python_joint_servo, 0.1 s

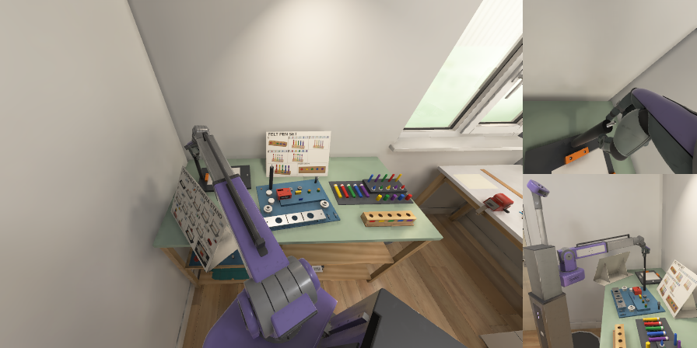R joints 21 93 261 15 -59 -26, 852 -253 1021, 0 0 -100, 100 1 0, 9, tips 15 27 121, 17 68 123, 7 34 82, -8 30 75, -17 31 65. Torso joints 683. Base. Head -49 44. Camera 11 108 1667, 48 -54 -69, -75 -66 0
arm.servo_j([0.373, 1.623, 0.261, 0.269, -1.027, -0.447])
arm.gripper.move(0.009)
arm.move_thumb(0.015, 0.027, 0.121)
arm.move_index(0.017, 0.068, 0.123)
arm.move_middle(0.007, 0.034, 0.082)
arm.move_ring(-0.008, 0.030, 0.075)
arm.move_little(-0.017, 0.031, 0.065)
torso.move(0.683)
base.move(0.000, 0.000, 0.000)
head.move(-0.847, 0.759)

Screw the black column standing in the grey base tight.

arm.gripper.move(0.002)
arm.move_thumb(0.000, 0.033, 0.121)
arm.move_index(0.030, 0.063, 0.123)
arm.move_middle(0.007, 0.034, 0.081)
arm.move_little(-0.017, 0.031, 0.064)
